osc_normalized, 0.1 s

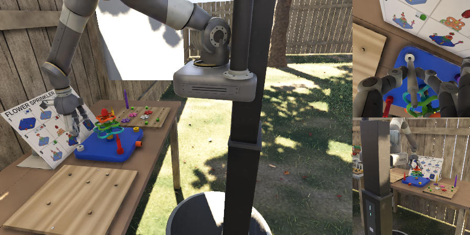R 620 207 119, 1 -3 -100, 50 -87 3, 10, tips 0 -17 175, 30 108 170, 0 16 177, -30 95 176. Base. Camera -104 833 559, 32 -84 -43, -94 -33 -5

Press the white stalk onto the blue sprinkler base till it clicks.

[0.000, -0.001, -0.013, 0.000, 0.000, 0.000, 1.00, 0.000, 0.000, 0.000, 0.000, 0.000, 0.000, 0.000, 0.000, 0.000, 0.000, 0.000, 0.000, 0.000, 0.000, 0.000]
